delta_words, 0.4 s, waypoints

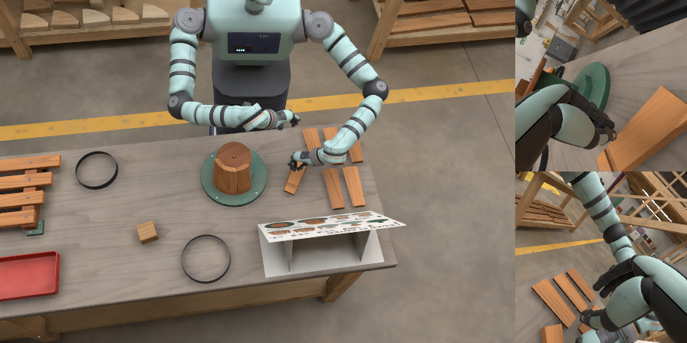R 156 1322 843, 22 97 12, 90 -25 36, 29, tips 13 18 105, 18 60 106, 4 60 105. L 210 1497 772, -11 99 -12, 94 6 -33, 0, tips 13 -32 105, 17 -43 106, 4 -45 106. Base. Camera 2381, 4 89 45, 100 -4 0

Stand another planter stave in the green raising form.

R right 0 close 1t500500499i500500500m500499500 L right 4 down 7 tipaway 3 cw 1 tipleft 1 open 43t500521500i500475500m500476500 B500500500
